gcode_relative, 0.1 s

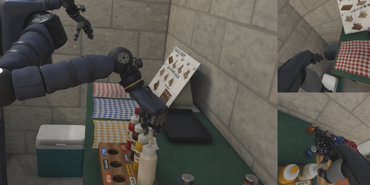R 260 -600 214, 0 0 -100, 63 -78 0, 2, tips 15 35 124, 16 60 125, 7 45 63, -10 43 56, -22 42 51. L 430 375 302, 0 0 -100, -94 -34 0, 96, tips 15 12 123, 21 -106 124, 4 -106 125, -13 -107 122, -28 -104 102. Base. Camera -205 -1251 605, 51 80 -33, 86 -51 9

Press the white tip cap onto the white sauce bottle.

T1 G91 G1 X-0.4 Y0.7 Z-1.3 A-0.6 B0.9 C-0.5 S0.0
